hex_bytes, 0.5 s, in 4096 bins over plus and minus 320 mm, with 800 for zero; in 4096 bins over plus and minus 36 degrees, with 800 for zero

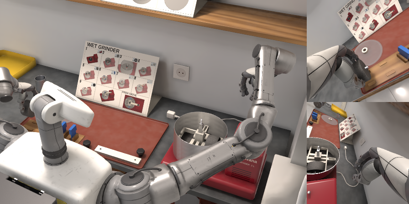R 382 877 1251, 0 100 0, -51 0 86, 20, tips 16 33 134, 26 69 135, 7 69 135, -11 43 72. L -561 1064 1421, -1 100 -2, -40 -3 -92, 66, tips 12 -9 134, 26 -92 136, 7 -92 135, -11 -46 60. Base. Camera 1197, 0 59 81, 100 -1 0

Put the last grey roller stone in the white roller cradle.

800800800800800800CF7800800800800800800800800800800800800A9479B6C4806809817818800800806800800800800800800800800800800800800
